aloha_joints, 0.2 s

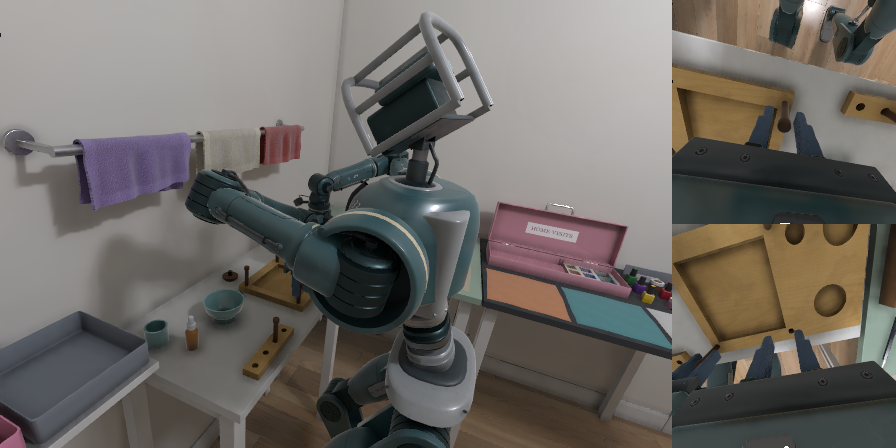R joints 115 68 -123 130 -89 77 -122, 341 -271 124, -1 0 -100, 1 -100 0, 30. L joints 99 -7 -112 101 -85 65 -75, 306 -101 67, 1 -2 -100, 0 100 -2, 30. Torso joints 358. Base. Camera -52 633 586, 32 -88 -36, -92 -38 10
[1.734, -0.117, -1.951, 1.755, -1.485, 1.134, -1.316, 0.27, 2.007, 1.192, -2.140, 2.263, -1.545, 1.351, -2.128, 0.27, 0.358, 0.000, 0.000, 0.000]

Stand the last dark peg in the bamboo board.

[1.771, -0.096, -1.905, 1.771, -1.441, 1.171, -1.330, 0.27, 2.007, 1.191, -2.140, 2.263, -1.546, 1.351, -2.128, 0.27, 0.358, 0.000, 0.000, 0.000]
